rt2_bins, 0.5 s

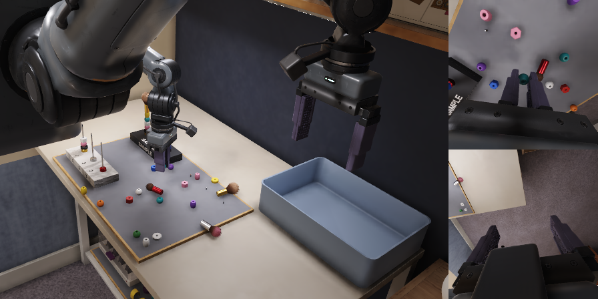R 344 -409 485, 0 0 -100, 0 -100 0, 94. L 452 221 82, 0 0 -100, -87 -50 0, 19. Base. Camera -151 -746 792, 57 66 -49, 78 -62 7

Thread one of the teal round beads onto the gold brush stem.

0 128 128 128 128 128 128 0 91 204 157 128 128 128 213 128 128 128
